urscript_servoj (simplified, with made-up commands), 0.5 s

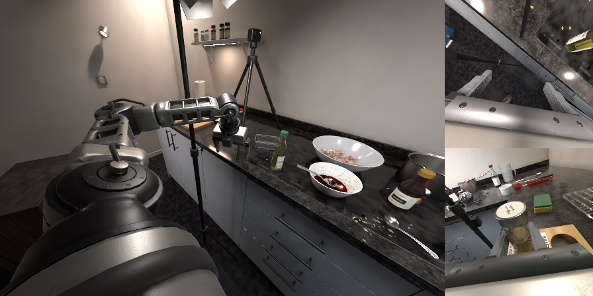R joints -50 32 55 103 -61 39 -70, 298 -559 80, 95 4 -31, 4 -100 0, 38. L joints 65 87 -62 112 -105 84 58, 406 455 147, 26 17 -95, 56 -83 0, 109. Torso joints 479. Base. Head 55 32. Camera 91 73 474, 49 69 -53, 82 -57 0
right: servoj([-0.8727, 0.5589, 0.9546, 1.7985, -1.0676, 0.6770, -1.2182])
right: rq_move(167)
left: servoj([1.1309, 1.5263, -1.0735, 1.9496, -1.8318, 1.4617, 1.0154])
left: rq_move(3)
set_torso([0.479])
set_base([0.000, 0.000, 0.0000])
set_head([0.9597, 0.5591])

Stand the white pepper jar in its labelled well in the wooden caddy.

right: servoj([-0.8440, 0.5442, 0.9294, 1.7699, -1.0672, 0.6863, -1.2581])
right: rq_move(179)
set_base([0.000, 0.000, 0.0004])
